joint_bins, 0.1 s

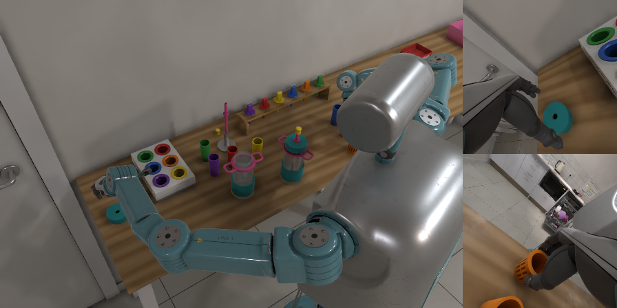R joints 109 83 -124 107 -69 96 43, 269 -433 922, 0 0 -100, -93 37 0, 45, tips 15 15 125, 21 75 126, 4 75 126. L joints 81 36 -79 54 60 -52 33, 691 335 934, 0 0 -100, -99 -13 0, 96, tips 15 9 124, 21 -103 125, 4 -103 126. Torso joints 324. Base. Camera -84 649 1917, 47 -52 -72, -75 -67 -1

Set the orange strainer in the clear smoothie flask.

128 128 128 128 128 129 128 73 128 132 127 128 125 128 128 127 128 128 128 128 128 128 128 128 255 128 128 128 128 128 128 128 128 128 128 128 128 128
